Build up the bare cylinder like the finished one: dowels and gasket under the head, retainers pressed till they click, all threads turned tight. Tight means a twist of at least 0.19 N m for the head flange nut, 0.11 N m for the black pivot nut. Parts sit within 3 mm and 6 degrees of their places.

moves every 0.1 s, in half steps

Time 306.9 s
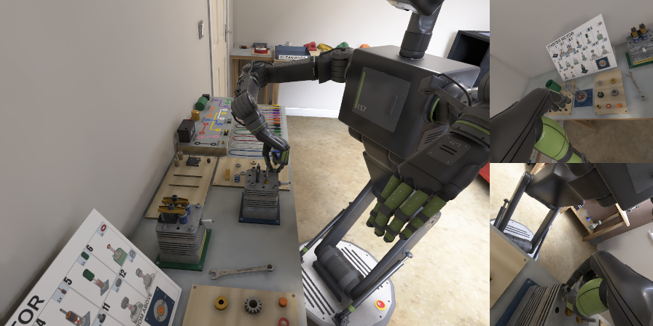C534 R528629435496597474598499482001t515536624i516559625m506544573r491540564l479539558e514580521 L565577334500600501591500542096t515512623i521394624m504394625r487393622l472396602e644575323

R504500506500594500500i501489496m500500497r500500497e524486577
R506500504498600500500t502512496i501488496m500500497r500500497l501501498
R504500502498588500500i502488496m500500497l501501498
R504500502500580500500m500500497r500500497l500501498
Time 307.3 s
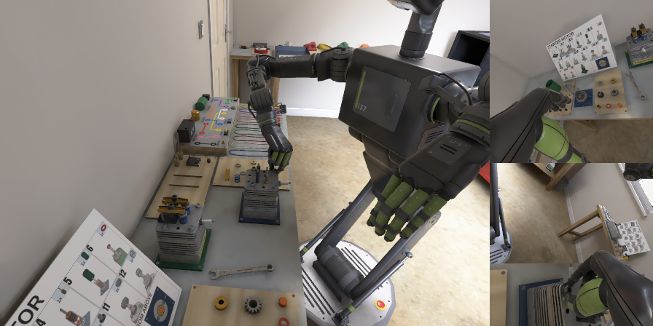C534 R528628436481596482565499424000t514536623i516559625m506544569r491540561l479540555e519578535 L565577335500600501591500542096t515512623i521394624m504394625r487393622l472396602e644575323

R504500502500576500500m500500497r500500497l500500498
R504500502500576500500e508518510
R504500502500574500500t504511497m500500497r499501497l500500498
R504500500500580502500
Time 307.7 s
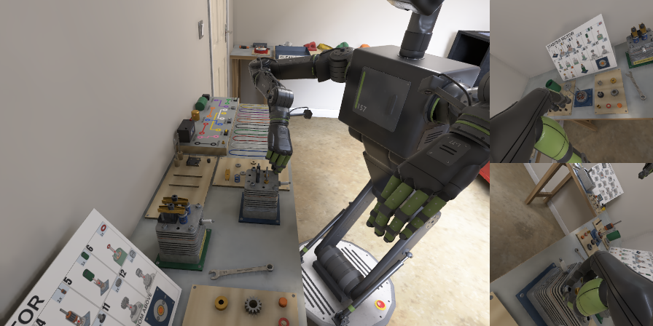C534 R529628436475597495514498401000t514537623i516560625m507544566r490540558l479540553e520580537 L565577334500600501591500542096t515512623i521394624m504394625r487393622l472396602e644575323

R504500498500588502500m500500497l500501498
R502500498498592502500
R500498498500584502500m500501498r500501499l500501499
R500498500500568502500
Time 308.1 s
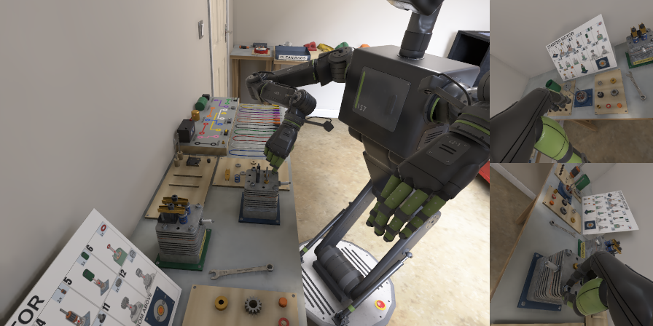C534 R529628435477597509453497412001t515536624i516559625m507545563r490541556l478541551e518591523 L565577334500600501591500542096t515512623i521394624m504394625r487393622l472396602e644575323

R502498500500538502500
Rr500502499
R502498504502502500500
hold
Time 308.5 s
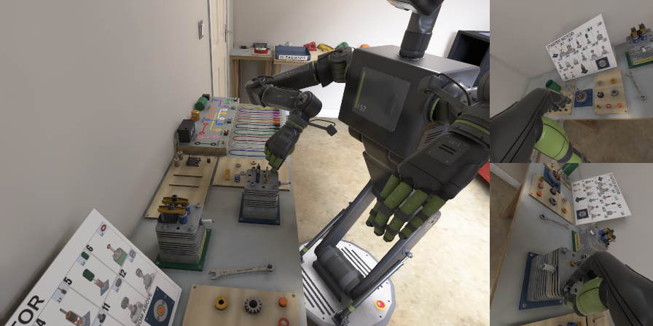C534 R529628435478597512444497417001t515537624i516560625m507545563r490543556l478542551e517594517 L565577335500600501591500542096t515512623i521394624m504394625r487393622l472396602e644575323

hold
R502498502502494500500t501507497i501492497
R500498502500486500500t500502499i500498499
R500498504500466500500t500499500i500502500
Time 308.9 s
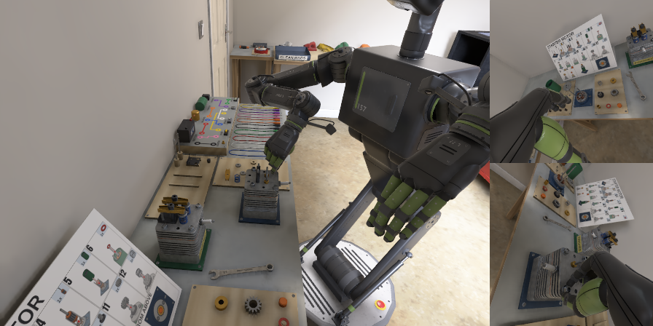C534 R529628435477597510451498413002t515535624i516560625m507545563r490543556l478542551e517593519 L565577334500600501591500542096t515512623i521394624m504394625r487393622l472396602e644575323

R502498506500444500500t500498500i500503500
R502500508500424500500t500498500
R500502508500412500500e512438576
R498500508500412500500e508434556
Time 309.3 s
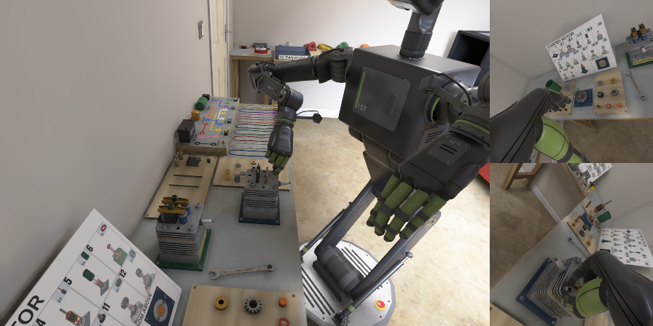C534 R529628436474596497507499400006t515533624i515563625m507545563r490543556l478542551e519584533 L565577335500600501591500542096t515512623i521394624m504394625r487393622l472396602e644575323

R498500508500418498500
R498500506500424498500
R498500504500426500500
R496500504500424500500
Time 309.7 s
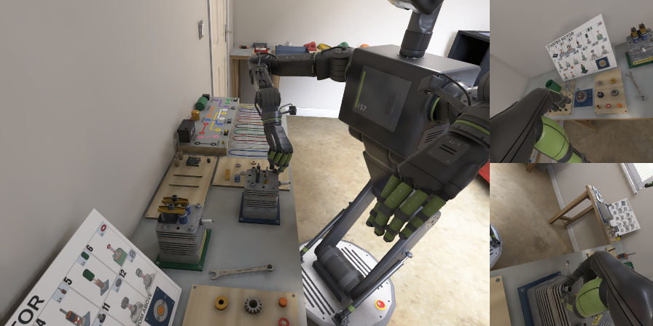C534 R528629436479596484560499420006t515533624i515563625m507545563r490543556l478542551e519576537 L565577334500600501591500542096t515512623i521394624m504394625r487393622l472396602e644575323

R498500504500422500500e489520468
R498500502500412500500e484538450
R498498502500398498500
R496498500500400498500
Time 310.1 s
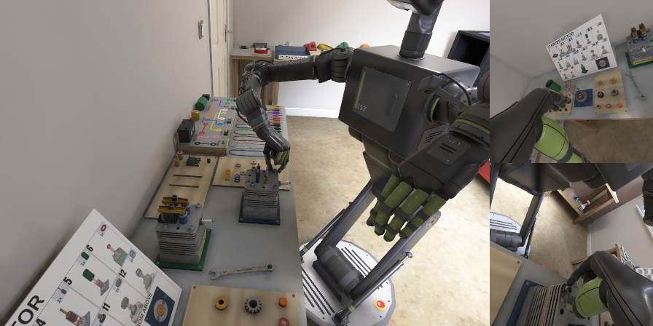C534 R528628436495596474597499475006t515533624i516563625m507545563r490543556l478542551e516581527 L565577335500600501591500542096t515512623i521394624m504394625r487393622l472396602e644575323

R498498498500414500500t500498500i500499500m500500501r500500501
R500498500500446502500m500500502r500499502l500499501
R502498502500478502500
Rt500499500i499500500m500497504r500497504l501498505
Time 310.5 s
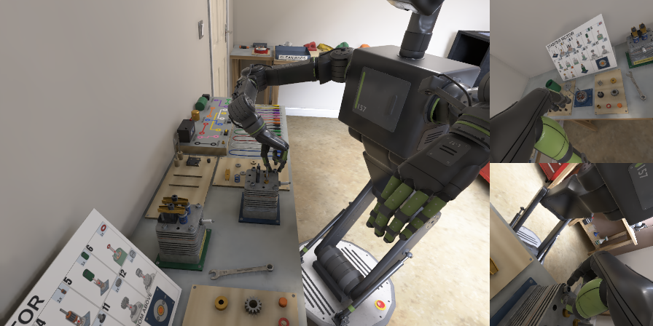C534 R528628435503596473600499508007t515532624i516562625m507545565r490542557l478541552e513582516 L565577334500600501591500542096t515512623i521394624m504394625r487393622l472396602e644575323

Rt500499501m500498505r500498507l500500504
R500498502502500500500m500500504l500499503
Rm500500503l500500502
R500498502500502500500t500505500i501497500m499501506r500500503l501499504
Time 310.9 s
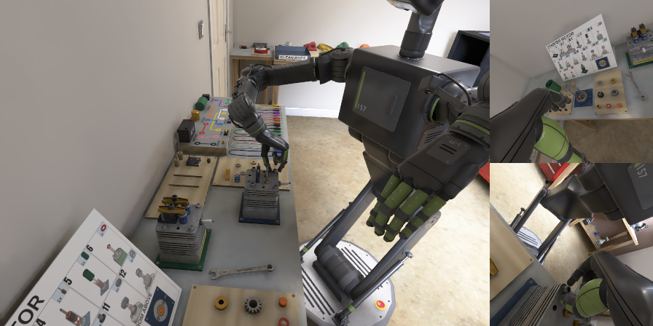C534 R528628435503597474600499508007t515531625i515563625m507543570r490540564l478540556e513582515 L565577334500600501591500542096t515512623i521394624m504394625r487393622l472396602e644575323

R500498502500508500500
R500498502500510500500i501496501
R500498504500508500500t500502499i500499499
R502500504500512500500t500506498i500494498m500500499r500500499l500500499
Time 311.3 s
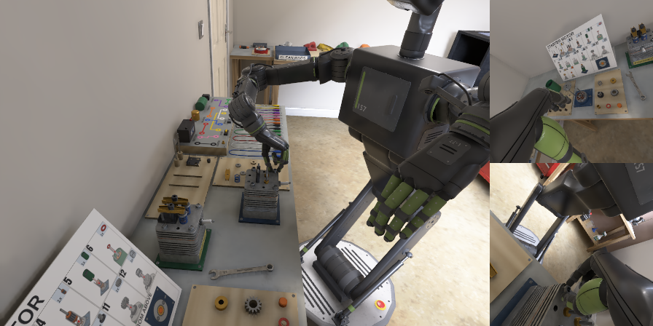C534 R528628435501597474600499501003t515535624i516561625m506544574r490540566l479539559e513582517 L565577334500600501591500542096t515512623i521394624m504394625r487393622l472396602e644575323

R502500502500532500500t501511496i501489496m500500497r500500497l500500497
R504498502500560500500t502513496i502488496l501500497e514492554
R506500504498586502500t502513496i502488496m500500497r500500497
R506500504498600502500m500500497r500500497l501501498
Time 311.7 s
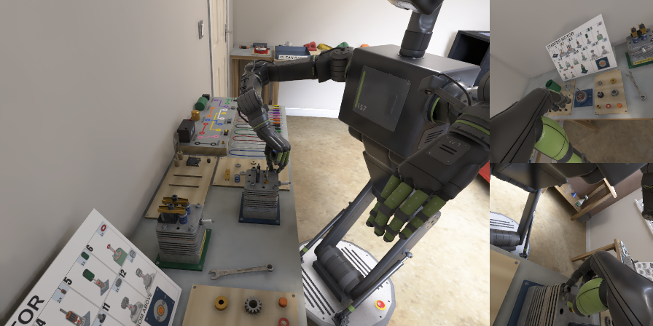C534 R528629435488597477588500453000t515537624i516560625m506544571r490540563l479539556e516581528 L565577334500600501591500542096t515512623i521394624m504394625r487393622l472396602e644575323

R506500504500594500500m500500497l500500498
R506500502500584500500m500500497r500500497l500500498
R504502500498580500500m500500497r500500497l500500498
R504502500498578500500
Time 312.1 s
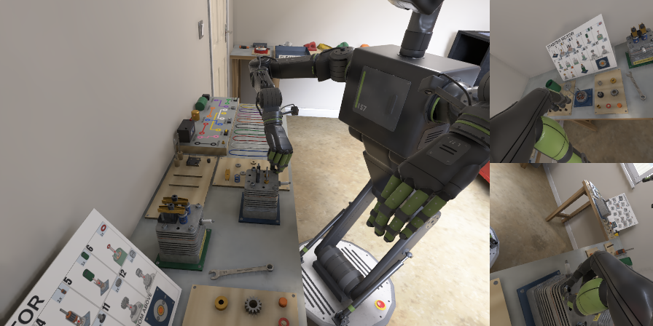C534 R529628435477597488543499410000t514537624i516559625m506544567r490540559l479540554e520579537 L565577334500600501591500542096t515512623i521394624m504394625r487393622l472396602e644575323

R504500502500576500500m500500497r500501497l500501498
R504500500500580500500
R502500498500592502500m500500497
R502500496500594502500r499501499l500501499
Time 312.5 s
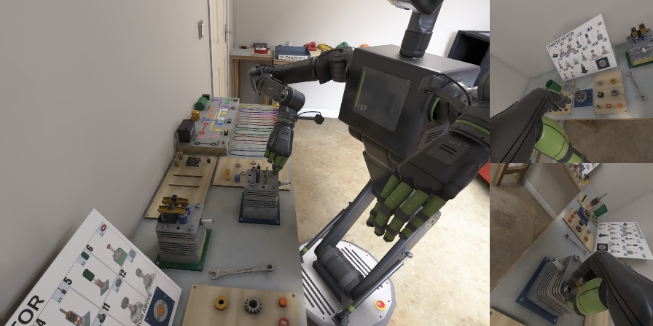C534 R529628435475597503481498402000t514537624i516560625m506544564r491541557l479541552e520586532 L565577334500600501591500542096t515512623i521394624m504394625r487393622l472396602e644575323

R502498496500588502500
R500498498500570502500
R500498500502538502500t504513496m500501499r500502499
R502498502502512502500
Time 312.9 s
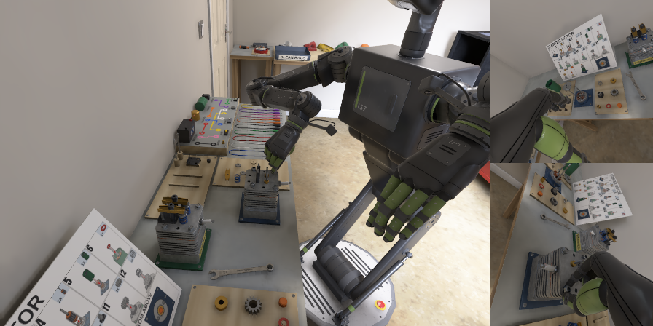C534 R529628435478597512444498417001t514536624i516559625m506545563r490542556l478541551e518595518 L565577334500600501591500542096t515512623i521394624m504394625r487393622l472396602e644575323

hold
hold
R502498502502494500500t502508497i501492497
R502498502500484500500t500502499i500498499
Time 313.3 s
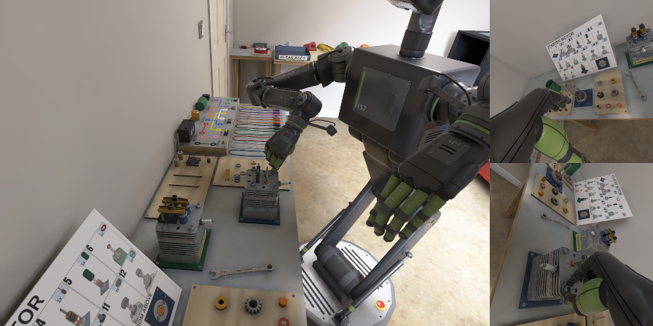C534 R529628435477597512447498415001t515536624i516560625m506545563r490543556l478541551e518595517 L565577334500600501591500542096t515512623i521394624m504394625r487393622l472396602e644575323

R502500504500466500500t500498500i500501500
R502500506500444500500t500497500i500503500
R500500508500426500500
R500500508500416498500t500499500e510442574
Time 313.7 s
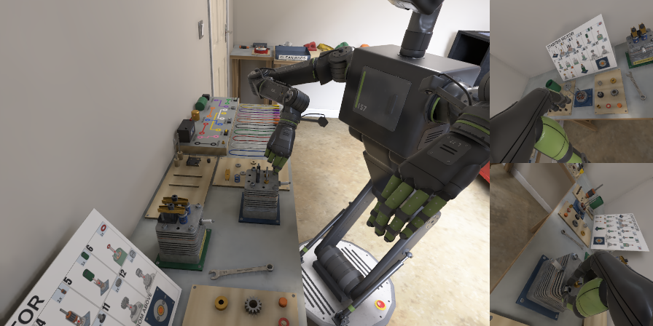C534 R529628435473596501489499401006t515533624i516563625m506545563r490543556l478541551e519589530 L565577334500600501591500542096t515512623i521394624m504394625r487393622l472396602e644575323

R500500508500414498500e506438554
R498500506500420498500
R496500506500424498500
R496500504500426498500
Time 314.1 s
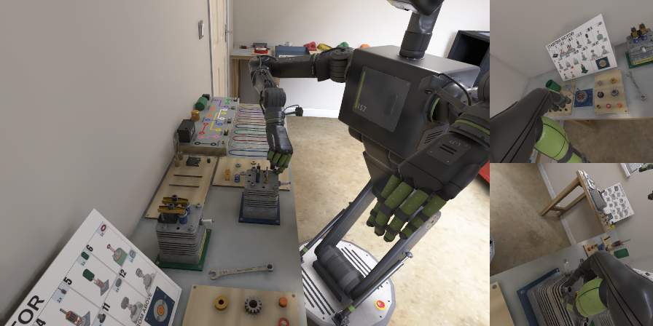C534 R528629436477597487547499412006t515533624i516563625m506545563r490543556l478541551e520578537 L565577334500600501591500542096t515512623i521394624m504394625r487393622l472396602e644575323

R498500504500424500500
R498500504500420500500
R498498504500410500500
R498498502500396500500
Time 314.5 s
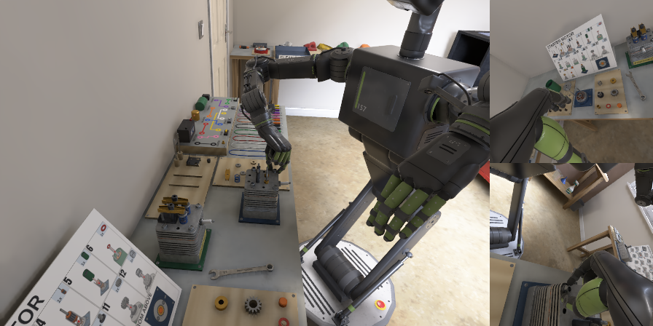C534 R528629436489596476590500456006t515533624i516563625m506545563r490543556l478541551e517578531 L565577335500600501591500542096t515512623i521394624m504394625r487393622l472396602e644575323

R498498500500400498500
R498498498500416498500
R500498500502446500500t500498500i500499500m500499503r500498502l500499502
R502498502502476502500t500497500m500499505r500498504
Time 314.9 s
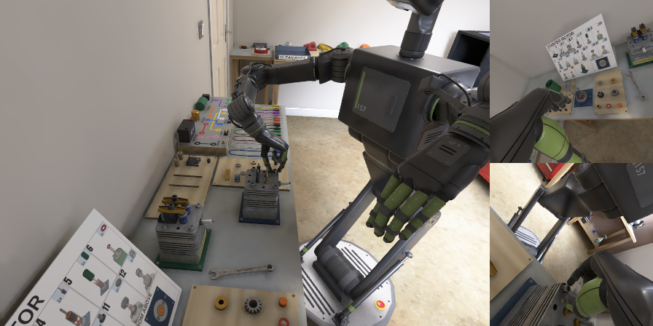C534 R528628435503597474600499507006t515532624i516563625m506545564r490542557l478541552e513581516 L565577334500600501591500542096t515512623i521394624m504394625r487393622l472396602e644575323

R502498504l501498505
Ri499500500r500498504l501499504
Rt500502500m500500508r500499507l501499506
R500500502500502500500t500504500i500497500
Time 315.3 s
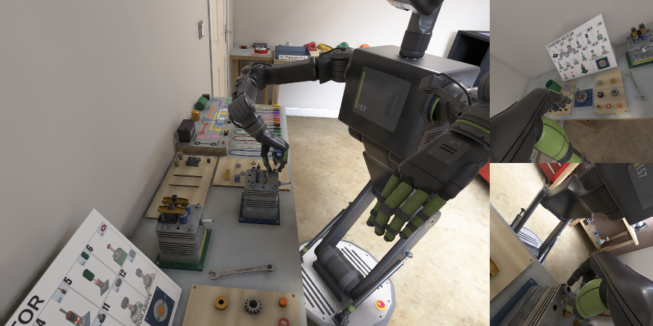C534 R528628435503597475600499508007t515531624i515563625m506544571r490540564l479539558e512580515 L565577335500600501591500542096t515512623i521394624m504394625r487393622l472396602e644575323

R500500502498504500500
R502498504t500503500
R502498504t501500500i500499500
R502498504500518500500t501504499i501496499m500500498r500500499l500500499
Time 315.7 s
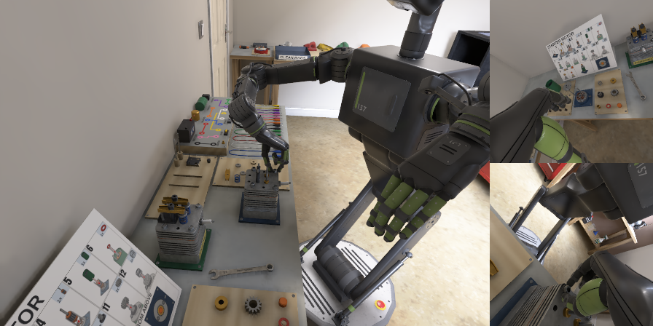C534 R528629435502596474600499505004t515534624i515561625m506544575r490540566l479539560e513581516 L565577334500600501591500542096t515512623i521394624m504394625r487393622l472396602e644575323

R502498504500546500500t501509497i501491497m500500497r500500497l500500497
R504500504500570500500t501513496i502488496m500500497l501500497
R506500504500586500500t502511496m500500497r500500497
R506498504498592500500t502512496i502488496m500500497r500500497l501501497e524484567
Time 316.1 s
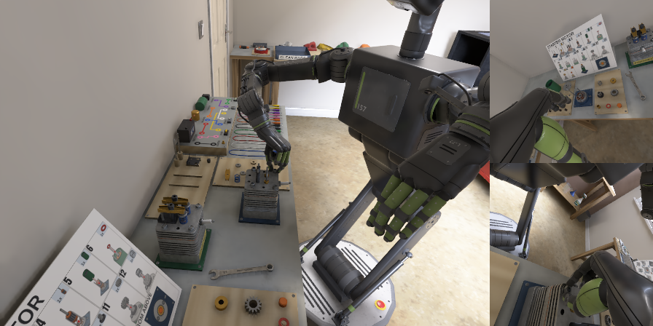C534 R528629435488597477588499452001t514536623i516559625m506544571r490540563l479539557e516581528 L565577335500600501591500542096t515512623i521394624m504394625r487393622l472396602e644575323

R504500502498590500500t503512496m500500497
R504500502498586500500m500500497r500500497
R504500502498580500500m500500497r500500497l500500498
R504500502500576500500e510518512
